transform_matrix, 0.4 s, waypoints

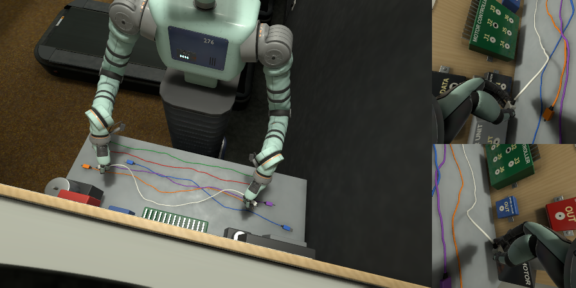R 440 -270 131, 20 -33 -92, 88 48 1, 10, tips 13 29 105, 19 52 106, 5 51 106. L 439 310 131, 21 33 -92, -87 50 -2, 11, tips 13 -28 104, 20 -51 105, 5 -51 105. Base. Camera 625 134 960, -42 -1 -91, -21 97 9
right matrix: -0.438 0.877 0.196 0.440 0.812 0.479 -0.332 -0.270 -0.386 0.014 -0.923 0.131; gripper: 0.010; thumb: 0.013 0.029 0.105; index: 0.019 0.052 0.106; middle: 0.005 0.051 0.106
left matrix: -0.453 -0.868 0.205 0.439 -0.805 0.497 0.325 0.310 -0.384 -0.018 -0.923 0.131; gripper: 0.011; thumb: 0.013 -0.028 0.104; index: 0.020 -0.051 0.105; middle: 0.005 -0.051 0.105
base: 0.000 0.000 0.000

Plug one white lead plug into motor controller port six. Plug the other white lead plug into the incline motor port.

right matrix: -0.738 0.578 0.349 0.433 0.523 0.816 -0.247 -0.143 -0.427 0.000 -0.904 0.168; gripper: 0.000; thumb: 0.016 0.050 0.096; index: 0.018 0.041 0.102; middle: 0.005 0.042 0.102
left matrix: -0.737 -0.578 0.351 0.431 -0.522 0.816 0.250 0.299 -0.430 0.001 -0.903 0.165; gripper: 0.000; thumb: 0.016 -0.047 0.097; index: 0.019 -0.041 0.102; middle: 0.005 -0.043 0.101
